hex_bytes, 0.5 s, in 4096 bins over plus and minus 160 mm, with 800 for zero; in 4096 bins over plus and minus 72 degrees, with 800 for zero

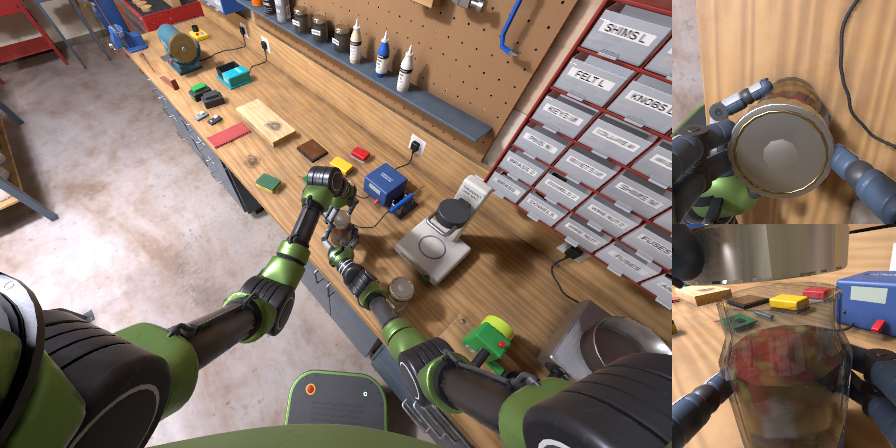R 16 853 531, -1 14 99, 100 0 1, 69, tips 0 -41 145, 12 45 146, -12 45 146. L 16 768 530, -4 100 -3, 78 6 62, 62, tips 0 39 145, 12 -41 147, -12 -40 147. Camera 919, 0 84 55, 100 0 0

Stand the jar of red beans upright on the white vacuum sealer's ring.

8008018008008008009228008008008008008008008008007F68318508008008009EC800800800800800800800800800
